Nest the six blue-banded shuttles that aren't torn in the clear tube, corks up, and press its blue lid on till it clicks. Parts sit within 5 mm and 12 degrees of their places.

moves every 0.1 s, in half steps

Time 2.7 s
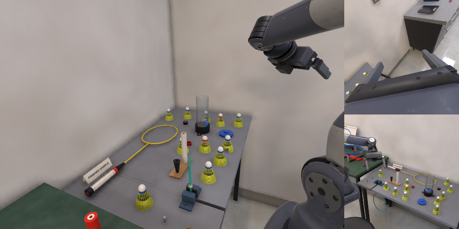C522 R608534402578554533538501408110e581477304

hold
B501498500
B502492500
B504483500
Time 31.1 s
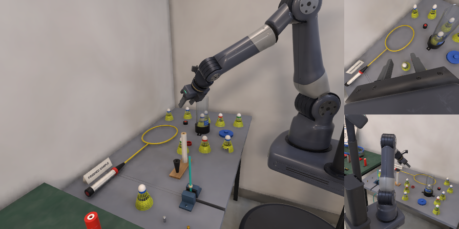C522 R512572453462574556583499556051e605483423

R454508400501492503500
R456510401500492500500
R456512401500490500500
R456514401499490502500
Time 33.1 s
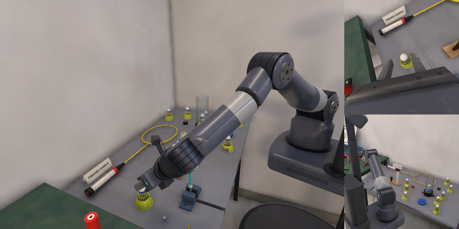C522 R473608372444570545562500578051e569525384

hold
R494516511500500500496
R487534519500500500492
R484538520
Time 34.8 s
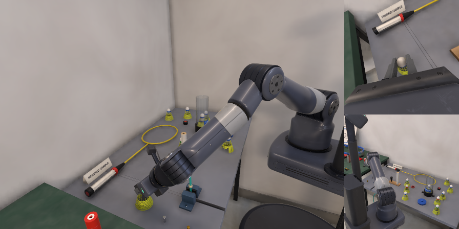C522 R468619377444569546562499578025e564533385

R512430519500508500500
R521410535498510499500
R528412551500512500500
R534414564500510500500
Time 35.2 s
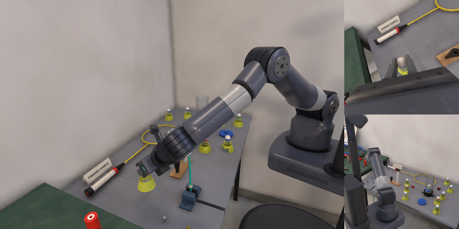C522 R472602384447569549568499574025e569520389

R538420571500510500500
R540422577500510500500
R541428579500508500500
R543434580500506500500
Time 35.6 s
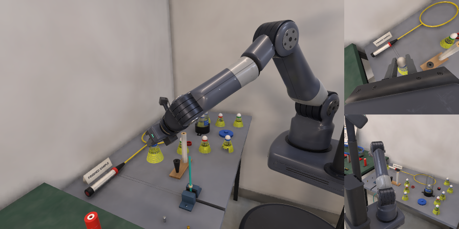C522 R481585400450570552572500569025e578504399

R544434582503508499500
R545438585503510499500
R547444587500510500500
R549448588500510500500
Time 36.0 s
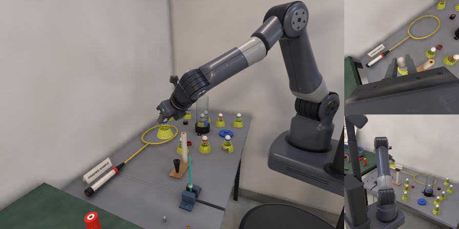C522 R490572418454569555576499565025e589492409

R551450593500510500500
R551458593500510500500
R551464593500510500500
R551468593501510498500
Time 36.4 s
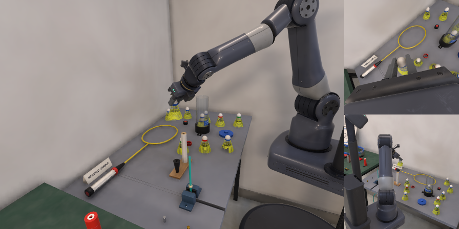C522 R501563439458569558581500559025e601485418

R552470596503510499500
R552474596502510501500
R552476596500510500500
R553480598500510500500
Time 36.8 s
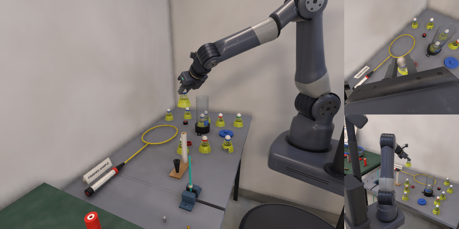C522 R512557460462569561585499553025e611480424

R555484601502508501500
R554486597502508501500
R555486599500508500500
R555490599500508500500
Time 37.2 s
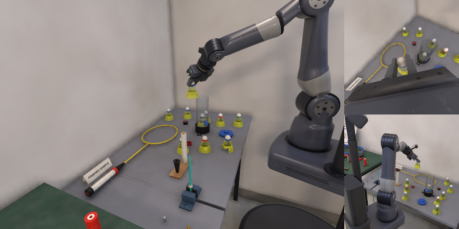C522 R524554482466569563588499548025e619478429

R555494601502508501500
R555496599503508499500
R551498593501508498500
R544510578500506500500
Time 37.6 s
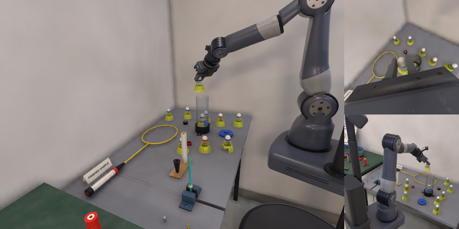C522 R535554503470569565590499543025e623478432

R531522556502504501500
R516526527
R507524509
R502514501
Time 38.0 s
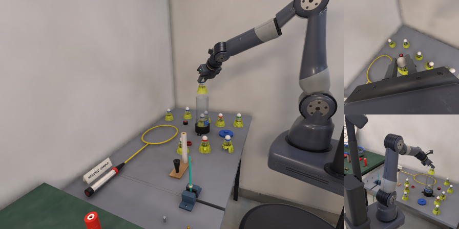C522 R539559511471569566591499541025e621478435

hold
hold
hold
R503514497
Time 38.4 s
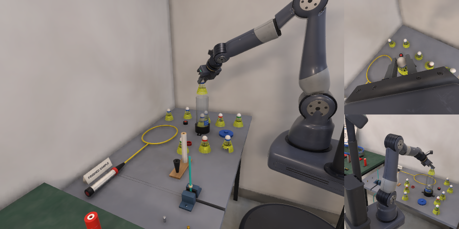C522 R539560511471569566591499541025e621479435

R502532494
R501542496
R501546498
R502556501
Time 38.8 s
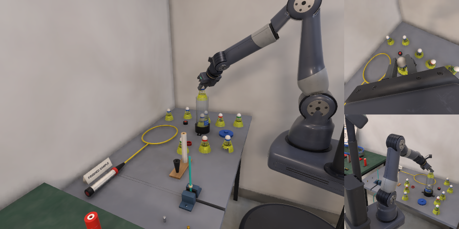C522 R539570510471569567591499541025e617480437

R502560501
R503552499
R501536498498500499510
R503518499
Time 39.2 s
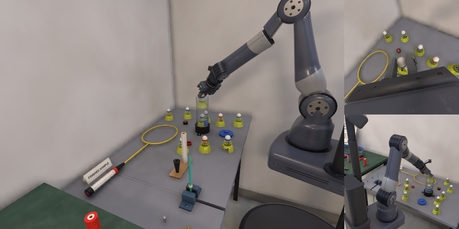C522 R539580510471569566591499541030e611482440

R502506501
hold
hold
hold
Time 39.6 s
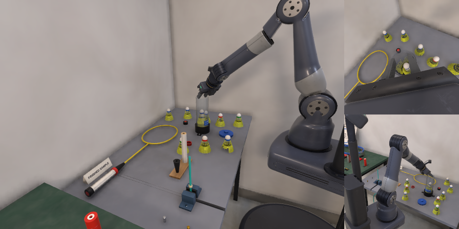C522 R540580510471569566591499541035e611482441

hold
hold
R503498499
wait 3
R501472503499506502500
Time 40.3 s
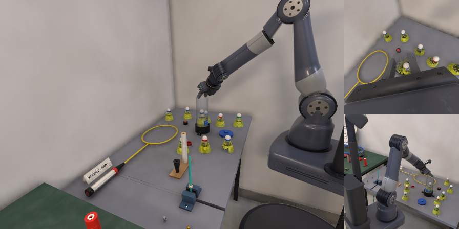C522 R540580510471569566591499541035e611482440

R500450513497510501516
R490466543496512499500
R477494579496514499500
R470518593496514499500
